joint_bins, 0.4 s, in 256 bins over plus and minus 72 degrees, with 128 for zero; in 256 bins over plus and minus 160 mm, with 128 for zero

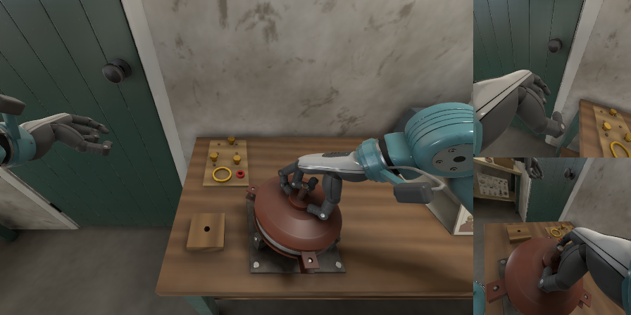R joints 63 48 -31 135 81 -84 35, 429 -120 107, -22 27 -94, 76 65 1, 23, tips 17 21 107, 17 72 108, 7 45 63. L joints 53 82 -26 135 53 -57 110, 554 278 170, 43 -63 -64, -82 -57 0, 28, tips 16 -17 106, 16 -76 108, 6 -43 74. Torso joints 139. Base. Head 0 43. Camera 231 0 415, 73 0 -68, 0 -100 0

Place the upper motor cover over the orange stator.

127 128 128 128 127 128 128 19 128 128 128 128 128 128 128 128 128 128 128 128 128 128 128 128 74 128 128 128 128 128 128 128 128 128 128 128 128 128 128 128
